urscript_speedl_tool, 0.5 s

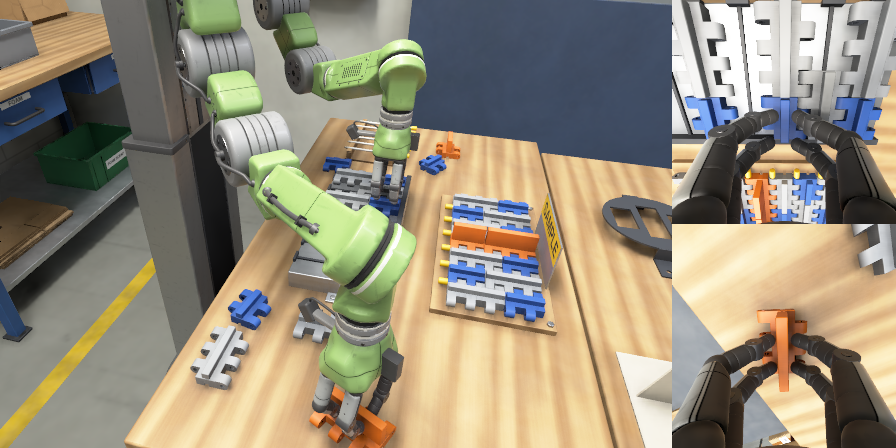R 39 539 356, 0 100 0, 63 0 78, 17, tips 19 -17 146, 18 16 146, -18 15 147, -18 -16 146. L 119 503 827, -1 100 0, 26 0 97, 13, tips 19 16 146, 18 -14 146, -18 -18 147, -18 16 146. Base. Camera 1434, 2 58 82, 100 -3 0

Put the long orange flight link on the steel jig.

speedl(in_tool([0.000, 0.000, 0.000, 0.00, 0.00, 0.00]), a=5) # right
rq_move(255) # right
set_thumb([0.000, 0.018, -0.004]) # right
set_index([0.000, -0.022, -0.008]) # right
set_middle([0.000, -0.023, -0.007]) # right
set_ring([0.000, 0.022, -0.007]) # right
speedl(in_tool([0.001, 0.001, -0.023, 0.00, 0.00, 0.00]), a=5) # left
rq_move(191) # left
set_thumb([0.000, 0.010, 0.002]) # left
set_index([0.000, -0.013, 0.002]) # left
set_middle([0.000, -0.007, 0.000]) # left
set_ring([0.000, 0.008, 0.002]) # left
set_base([0.000, 0.000, 0.000])
